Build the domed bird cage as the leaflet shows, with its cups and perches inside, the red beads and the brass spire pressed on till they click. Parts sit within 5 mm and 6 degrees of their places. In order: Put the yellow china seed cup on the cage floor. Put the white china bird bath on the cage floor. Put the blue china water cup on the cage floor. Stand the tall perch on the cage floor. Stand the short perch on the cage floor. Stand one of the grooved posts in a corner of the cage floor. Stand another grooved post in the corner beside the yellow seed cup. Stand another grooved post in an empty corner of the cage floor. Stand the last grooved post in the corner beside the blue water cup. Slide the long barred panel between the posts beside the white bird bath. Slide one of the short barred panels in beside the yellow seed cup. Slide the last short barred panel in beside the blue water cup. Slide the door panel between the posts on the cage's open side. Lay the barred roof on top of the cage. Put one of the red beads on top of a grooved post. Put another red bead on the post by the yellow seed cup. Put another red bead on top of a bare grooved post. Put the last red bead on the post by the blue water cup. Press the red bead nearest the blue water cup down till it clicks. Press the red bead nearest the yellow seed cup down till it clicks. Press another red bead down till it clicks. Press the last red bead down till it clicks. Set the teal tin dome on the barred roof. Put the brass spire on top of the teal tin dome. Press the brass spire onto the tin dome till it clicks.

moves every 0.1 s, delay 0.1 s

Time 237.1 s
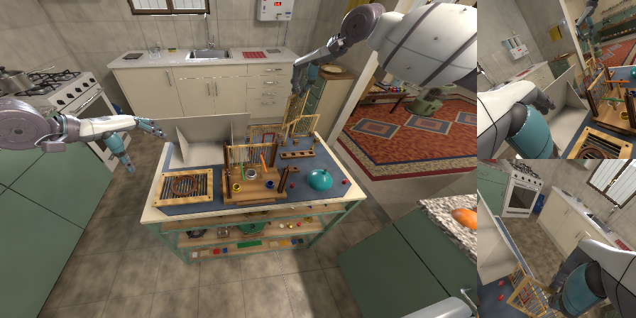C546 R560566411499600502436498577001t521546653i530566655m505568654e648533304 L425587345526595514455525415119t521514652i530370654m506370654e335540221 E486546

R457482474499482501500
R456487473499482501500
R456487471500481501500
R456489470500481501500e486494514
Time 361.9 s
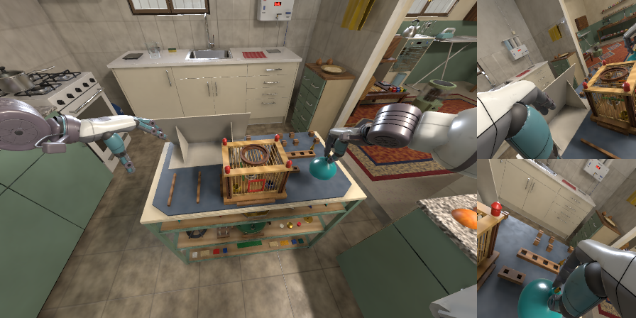C546 R590607362501600501505499600002t521544653i524576655m509556578e672536255 L425587344525596515454525415119t521514652i530371654m505370655e335536221 E486546

R465460503
R462461503
R461463502
R459465501e484506542
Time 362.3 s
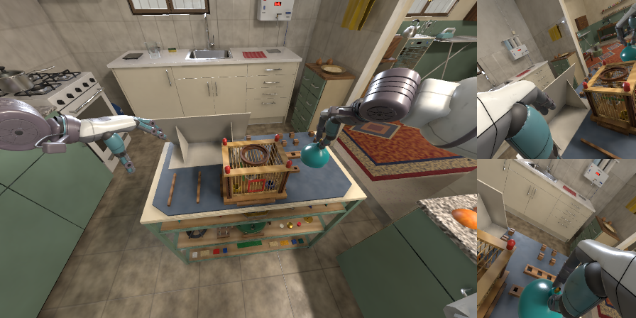C546 R574590363500600501505499600002t521544653i524576655m509556578e669539267 L425587344525596515454525415119t521514652i530371654m505370655e335536221 E486546

R457468501
R455469501500500500500
R454473500500500500500
R453475499
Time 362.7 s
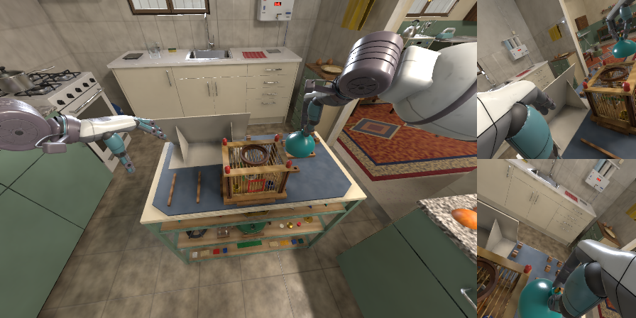C546 R556576363500600501505499600002t521544653i524576655m509556578e660542286 L425587344525596515454525415119t521514652i530371654m505370655e335536221 E486546

R451479498e464500550
R449484498501500500500e462499548
R448492497e458500546
R448501497e456503543
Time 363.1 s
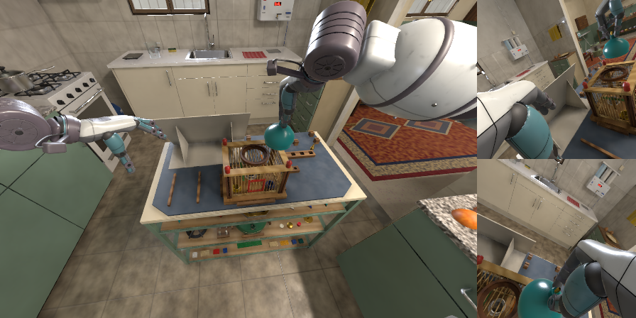C546 R534568362500600502505498600002t521544653i524576655m509556578e645543307 L425587344525596515454525415119t521514652i530371654m505370655e335536221 E486546

R456512497e464507533
R468521498e475510521
R483524498500500501500e488511509
R495521499
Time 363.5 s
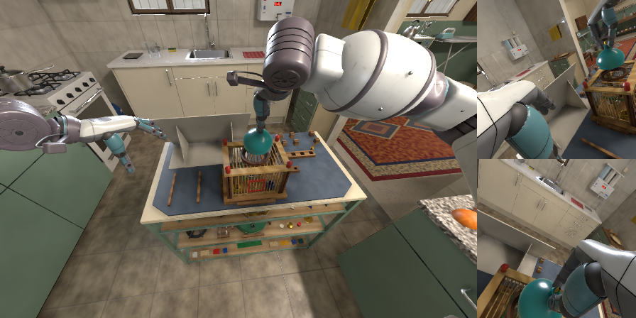C546 R517574361500600502505498600002t521544653i524576655m509556578e630545321 L425587344525596515454525415119t521514652i530371654m505370655e335536221 E486546

R501513499
hold
hold
hold
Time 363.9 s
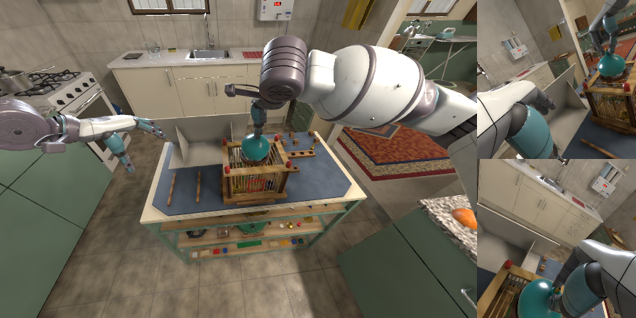C546 R517579360499600502505498600002t521544653i524576655m509556578e629548322 L425586344525596515454525415119t521514652i530371654m505370655e334536221 E486546

R499503500501500499500
R499507499
R500509499501500499500
R500508500
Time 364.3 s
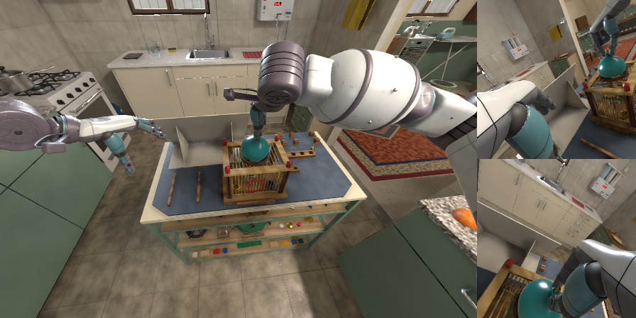C546 R516581360500600503505497600002t521544653i524576655m509556578e628549322 L425587344525596515454525415119t521514652i530371654m505370655e335536221 E486546

hold
R500501500
hold
hold
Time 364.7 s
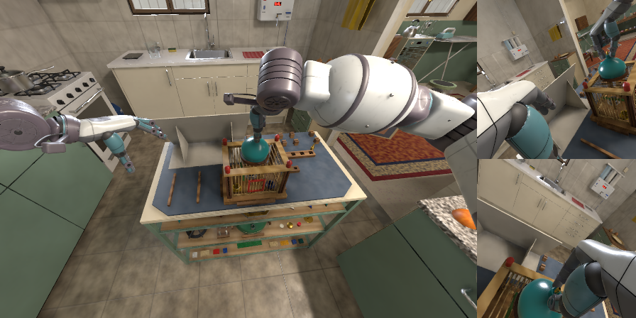C546 R517582360501600503505497600002t521544653i524576655m509556578e628550322 L425587344525596515454525415119t521514652i530371654m505370655e335536221 E486546

R500501500500500501500t503511496
R501503500
hold
hold
R500500500499500500500
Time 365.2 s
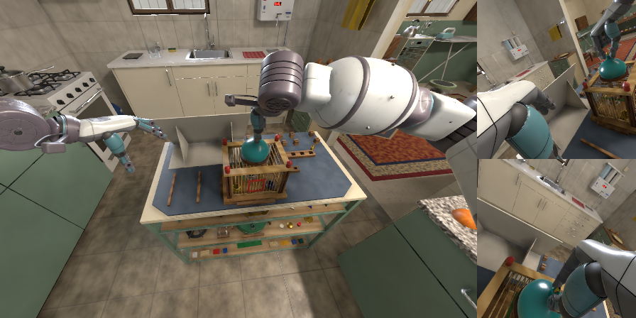C546 R517583360500600503505497600002t522544653i524576655m509556578e629550321 L425587344525596515454525415119t521514652i530371654m505370655e335536221 E486546

hold
hold
Rt501508498i501491497
Rt500503499i500497499
Rt500499500i500501500
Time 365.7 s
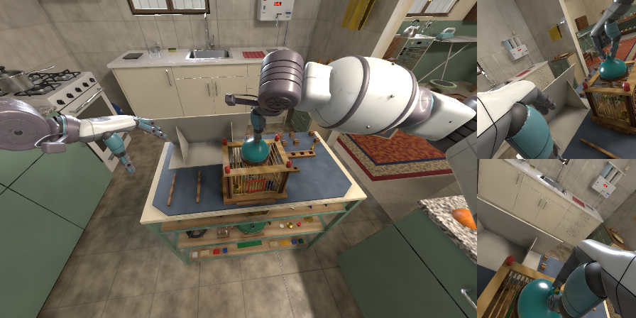C546 R517583360500600503505497600003t522543653i524576655m509556578e629550321 L425587344525596515454525415119t521514652i530371654m505370655e335536221 E486546

hold
Ri500501500
Rt500499500i500501500
Rt501497500i500503500
Rt500491500i499506500m500499504
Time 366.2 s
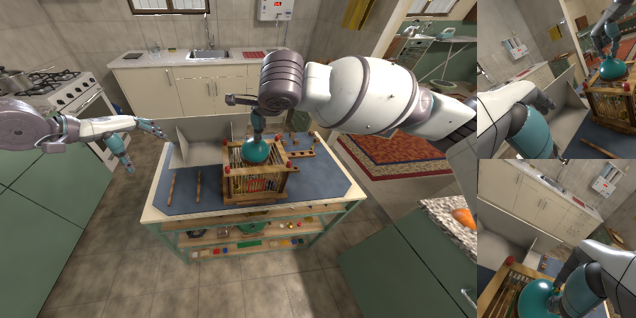C546 R517583360500600503505498600006t522541653i524579655m509556578e629550321 L425587344525596515454525415119t521514652i530371654m505370655e335536221 E486546

Ri499506500m500499507
Rt499494500i499503500m500500507
Rm500499505
Rm500500503
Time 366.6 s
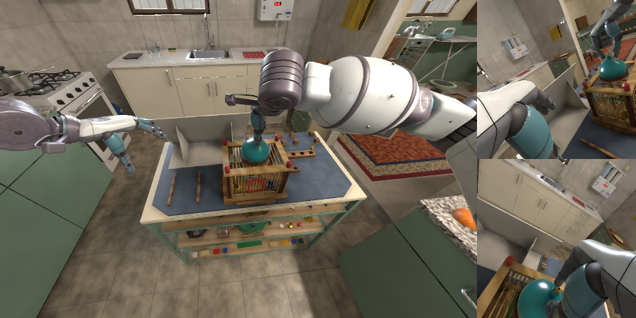C546 R517583360500600503505498600017t522533653i523585655m509555585e629550321 L425587344525596515454525415119t521514652i530371654m505370655e335536221 E486546

Rm500500503
hold
Rm499500503
Rm499500503
hold
R500498500m500500502
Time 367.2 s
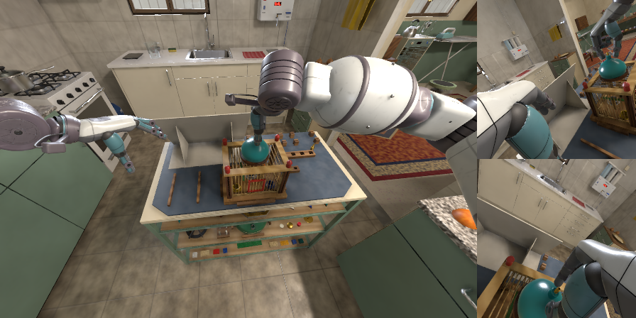C546 R517583360500600503505498600017t522532653i523585655m508555590e629550321 L425587344525596515454525415119t521514652i530371654m505370655e335536221 E486546

R500489500m500500502
R500479500
R502472502m500500501e499485502
R506471505500500500500
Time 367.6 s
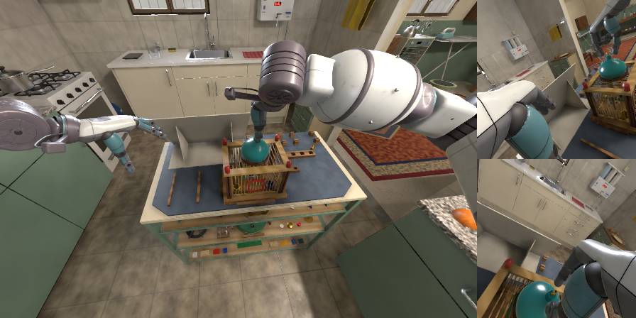C546 R517578360499600503505497600017t522532653i523585655m508555593e629548322 L425587344525596515454525415119t521514652i530371654m505370655e335536221 E486546

R518478513
R530489521
R540501527500497501500
R544509529500493502500e538502463
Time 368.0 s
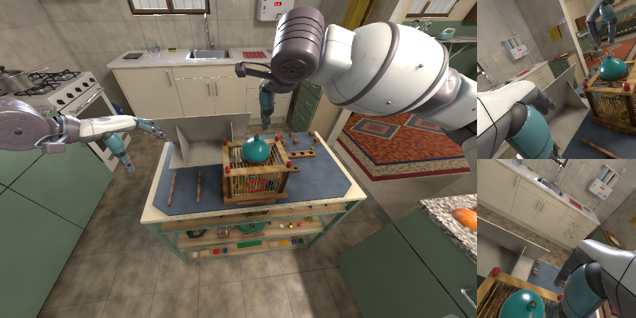C546 R524569366500600503505497600017t522532653i523585655m508555593e634544318 L425587344525596515455525415119t521514652i530371654m505370655e335536221 E486546

R544516529499490502500e540501459
R543520528499488503500e534501460
R541526526499488503500e530503462
R540529525500488503500
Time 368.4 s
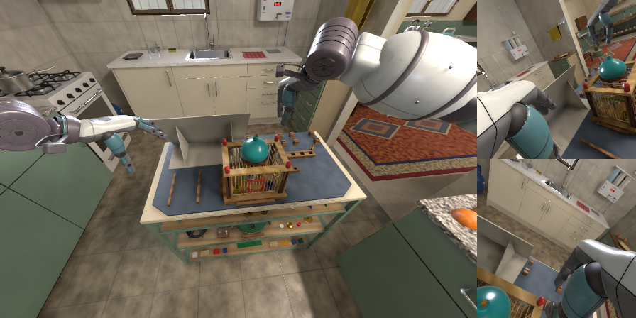C546 R542576378497600501492499600017t522532653i523585655m508555593e649545303 L425587345525596515454525415119t521514652i530371654m505370655e334536221 E486546

R539532524500487504500
R538534523499486504500
R538534524499486504500
R538533525499487503500
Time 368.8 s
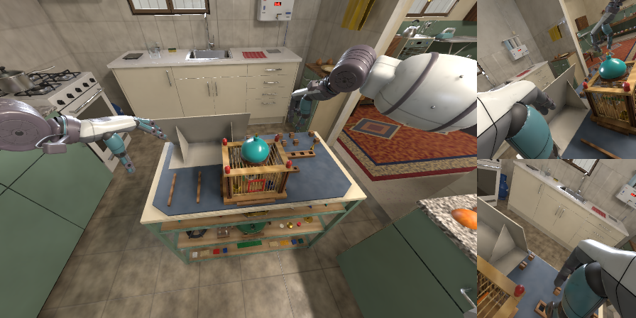C546 R559589389493600498472500596017t522532653i523585655m508555593e658547290 L425587344525596515455525415119t521514652i530371654m505370655e335536221 E486546

R539532525499487503500
R538531525499487503500
R538530525500488503500
R538530526500489502500e496506506
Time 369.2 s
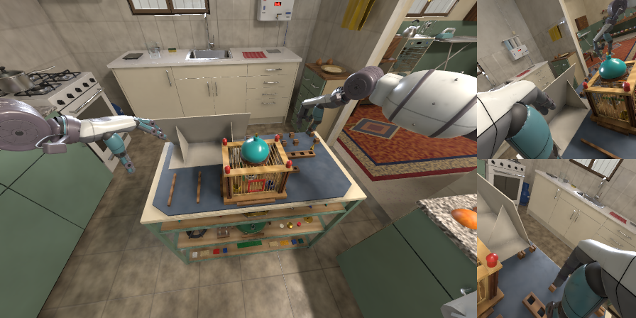C546 R576602399490599494454501589017t522532653i523585655m508555593e660549286 L425587344525596515455525415119t521514652i530371654m505370655e335536221 E486546

R538531526499490502500
R538531525500492501500
R536534524500495500500
R534535522
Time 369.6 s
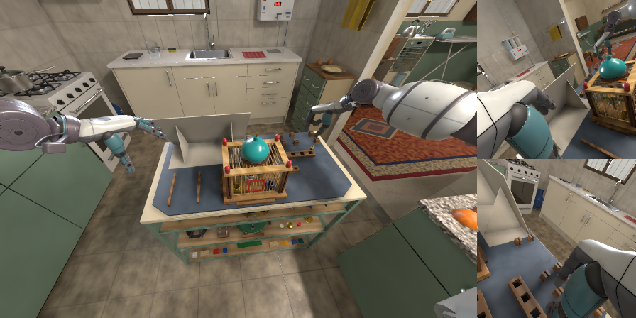C546 R592615410487599491441500581017t522532653i523585655m508555593e657553290 L425587344525596515455525415119t521514652i530371654m505370655e335536221 E486546

R528538519
R523539515
R513534509e492511507
R504525503e496505503
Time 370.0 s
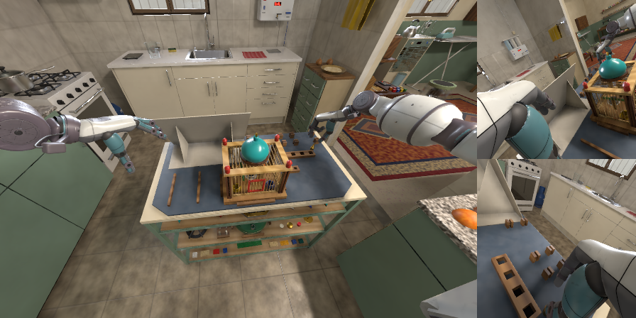C546 R605631418487599490440500580017t522532653i523585655m508555593e652560296 L425587344525596515455525415119t521514652i530371654m505370655e335536221 E486546

R500512500
hold
R500499500
hold
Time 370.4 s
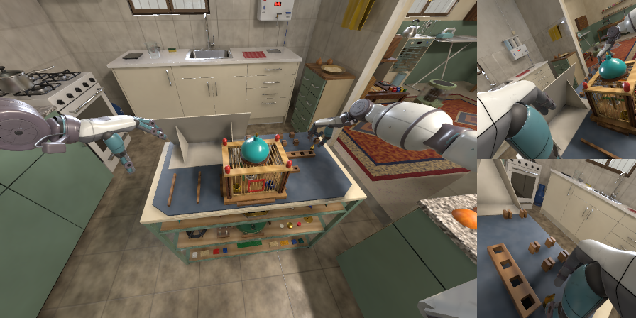C546 R606638419488599491440500580017t522532653i523585655m508555593e650562297 L425587344525596515454525415119t521514652i530371654m505370655e335536221 E486546

R500502500
R500510500
R500519500
R500523500
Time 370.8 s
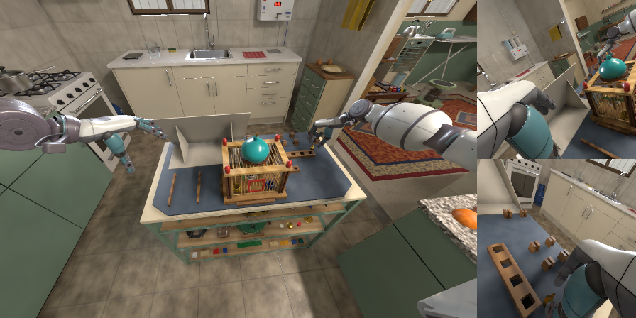C546 R606640419488599491440500580017t522532653i523585655m508555593e650562297 L425587344525596515454525415119t521514652i530371654m505370655e335536221 E486546

R500521500
R501512500
hold
hold
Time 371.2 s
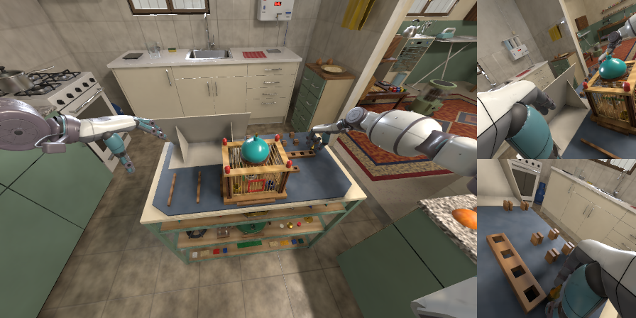C546 R606648419488599491440500580017t522532653i523585655m508555593e649566298 L425587344525596515454525415119t521514652i530371654m505370655e335536220 E486546

hold
Rt500501500i501497500
R500501500t500505500i501494500
Ri501494500
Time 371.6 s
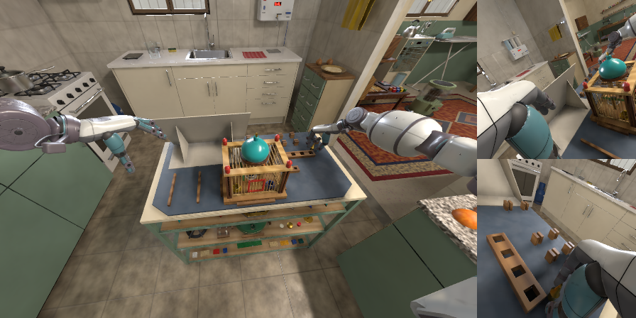C546 R606648419488599491440500580016t522533653i523583655m508555593e649566298 L425587344525596515454525415119t521514652i530371654m505370655e335536221 E486546

Rt500504500i501494500
Rt500504500i501494500
Ri500494500
Rt499504500i500494500
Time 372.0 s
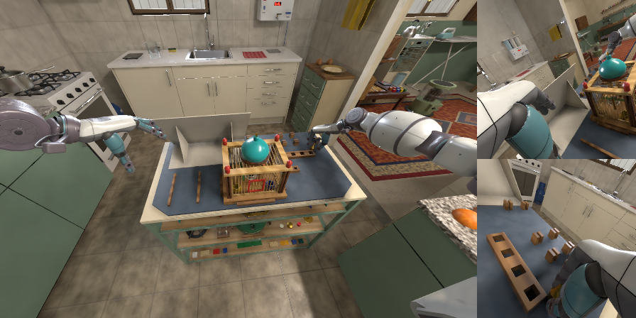C546 R606648419488599491440500580006t522538653i524575655m508555593e649566298 L425587344525596515454525415119t521514652i530371654m505370655e335536221 E486546

Rt500501500i500497499
Rt500506498i501494497m500500498
Rt502511497i502490496m500499496
R500499500t502512496i502489496
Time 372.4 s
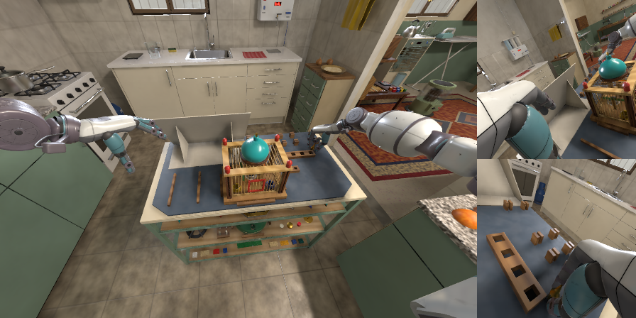C546 R606648419488599491440500580004t521539653i524573655m508555592e649566298 L425587344525596515454525415119t521514652i530371654m505370655e335536221 E486546

R500493500t501511497m500500496
R500487500m500500496
R500485500m500500496
R500487500m500500496
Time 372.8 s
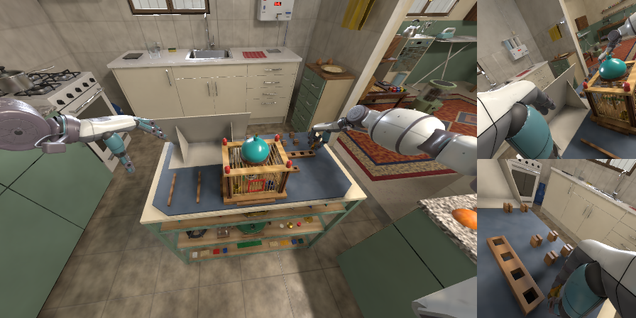C546 R606645419488599491440500580003t521540653i524573654m508554586e649565298 L425587344525596515454525415119t521514652i530371654m505370655e335536221 E486546

R500492500
Rm500500496
hold
Rm500500497
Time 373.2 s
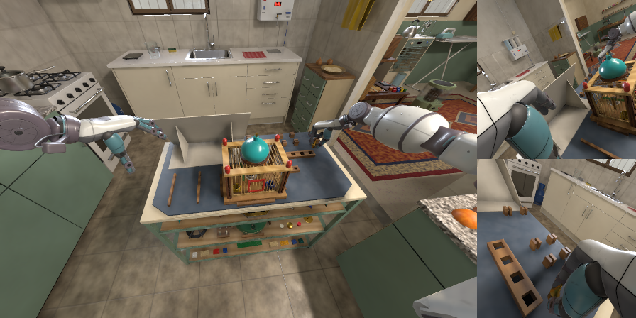C546 R606642419488599491440500580003t521540653i524573654m508554582e650564297 L425587344525596515454525415119t521514652i530371654m505370655e335536221 E486546

R499498500m500501498
R499489499
R497477498
R493464494e509483493
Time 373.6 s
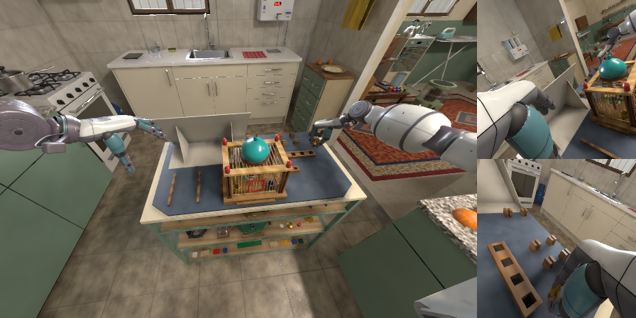C546 R606639419488599491440500580004t521540653i524573654m508555579e650563297 L425587344525596515454525415119t521514652i530371654m505370655e335536220 E486546

R487457490e511479490
R481454485
R475457481
R471461478
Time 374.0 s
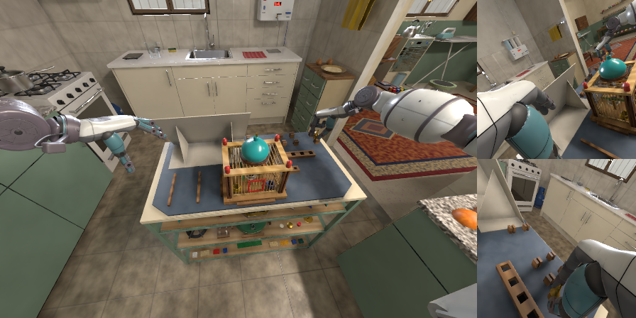C546 R599621414488599491440500580004t521540653i524573654m508555579e655556293 L425587344525596515454525415119t521514652i530371654m505370655e335536221 E486546

R469464477
R467466475
R466467474499502501500
R466467474499506501500
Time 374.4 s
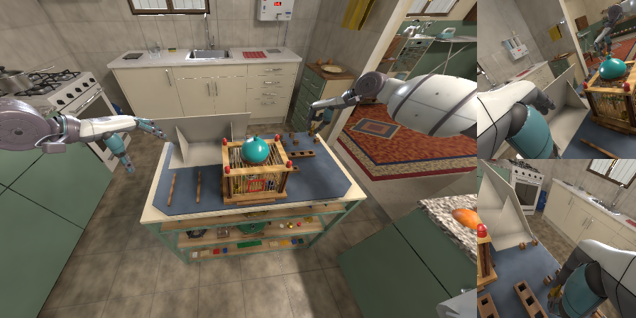C546 R585605403489599492440500580004t521540653i524573654m508555579e659550288 L425587344525596515454525415119t521514652i530371654m505370655e335536221 E486546

R466467475500510501500
R465468476500513501500e504488494
R465468476499515501500
R464467477499516501500
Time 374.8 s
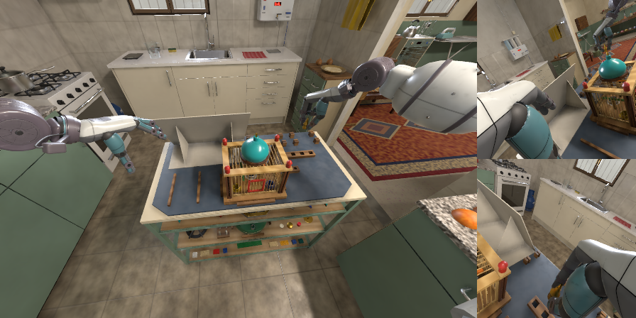C546 R570591393486599494454499589004t521540653i524573654m508555579e661546284 L425587345525596515454525415119t521514652i530371654m505370655e335536221 E486546

R464468477499516500500
R463466479500516500500
R463467479500516500500t502511497i501490497m500501499
R462468479499516500500
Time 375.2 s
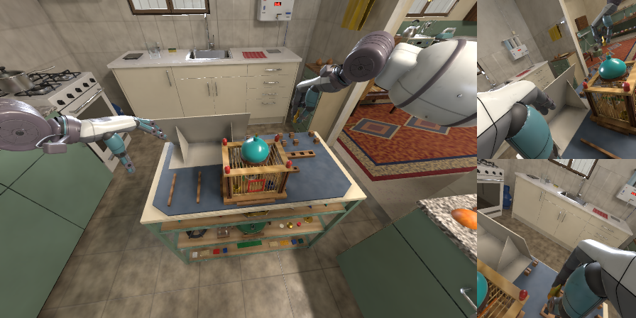C546 R555577383485599497477499597004t521540653i524573654m508555579e659544287 L425587345525596515454525415119t521514652i530371654m505370655e335536221 E486546

R461470478499516500500e479494532
R459474478499516500500e475493536
R457479476499515500500e469495540
R455490475499513499500e464497542
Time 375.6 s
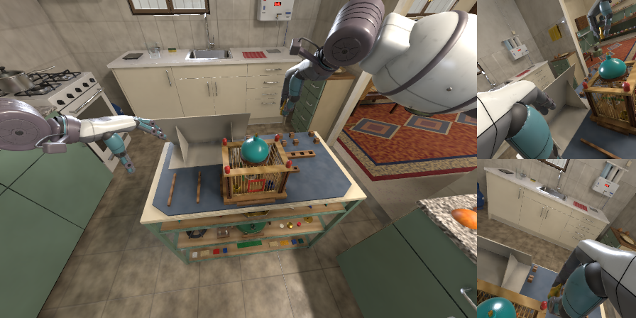C546 R538564373483599501501499600004t521540653i524573655m508556579e651542300 L425587344525596515454525415119t521514652i530371654m505370655e335536221 E486546

R455500475500510499500e462499540
R461512478499506499500e467503532
R470522482e478508521
R484524490
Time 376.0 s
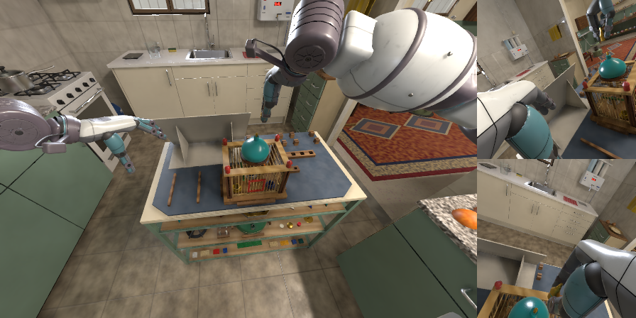C546 R520566363484599503514500599004t521540653i524573655m508556579e637542316 L425587344525596515454525415119t521514652i530371654m505370655e335536221 E486546

R495522496
R500512499
hold
hold
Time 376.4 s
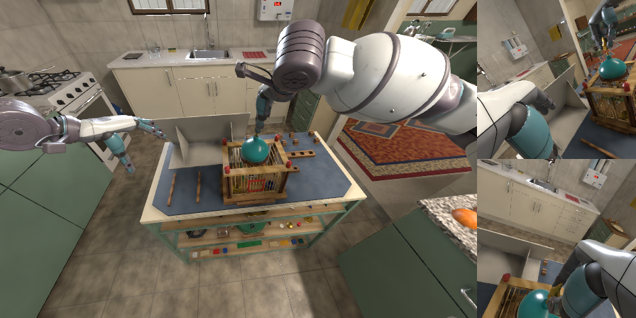C546 R517573361484599502514500599004t521540653i524573655m508556579e634545318 L425587344525596515454525415119t521514652i530371654m505370655e334536221 E486546

hold
R499505499501500500500
R499509498502500500500
R500510498
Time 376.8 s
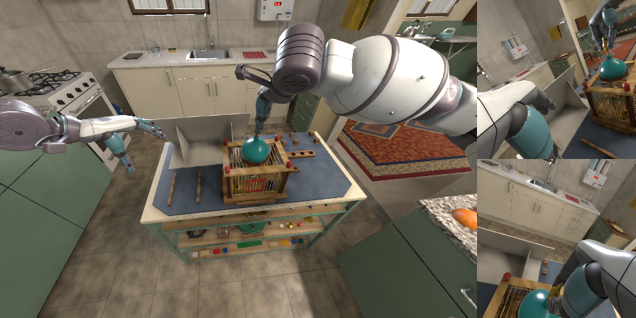C546 R517574361484599503514499599004t521540653i524573655m508556579e634546318 L425587344525596515454525415119t521514652i530371654m505370655e335536221 E486546

R500508499
R500506500
hold
R500500500
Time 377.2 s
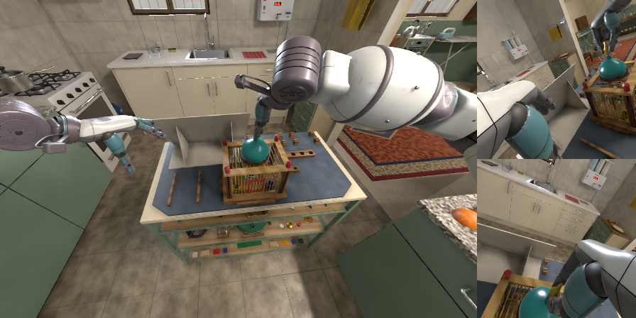C546 R517577361484599504514498599004t521540653i524573655m508556579e634548317 L425587344525596515454525415119t521514652i530371654m505370655e335536221 E486546

hold
hold
R500502500
R500504500
hold
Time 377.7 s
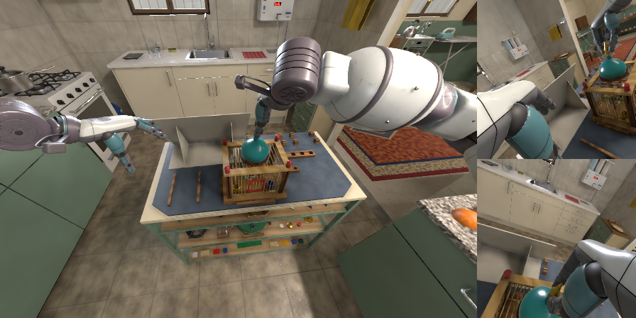C546 R517578361484599504514498599004t521540653i524573655m508556579e634548317 L425587344525596515454525415119t521514652i530371654m505370655e335536221 E486546

hold
hold
Rt501505499i501494499
Rt501500500i500499500
